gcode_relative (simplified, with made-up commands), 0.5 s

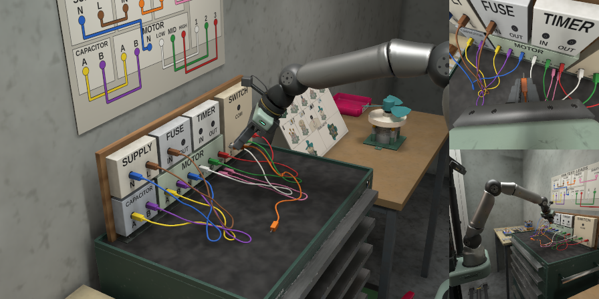R 670 -40 1127, 57 24 -78, 39 -92 1, 12. Camera -7 1069 1732, 49 -76 -43, -85 -53 -3

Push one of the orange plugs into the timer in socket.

G91 G1 X57.1 Y-8.8 Z11.9 A0.6 B-0.8 C-19.4 S0.0
